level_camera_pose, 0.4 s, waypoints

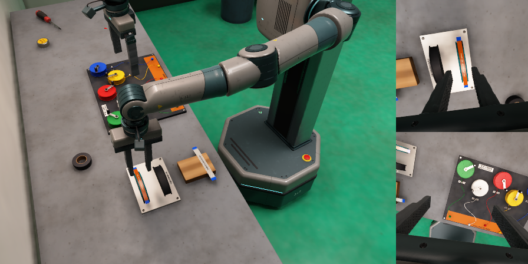R -226 676 931, 0 100 0, -51 0 86, 128. L -169 840 625, -6 100 -2, -92 -6 -38, 40. Camera 939, 0 74 68, 100 0 0
R443669483500600500449500586128 L458710406494600498408494462040

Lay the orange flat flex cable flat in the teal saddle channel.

L460700407495600498408494462040
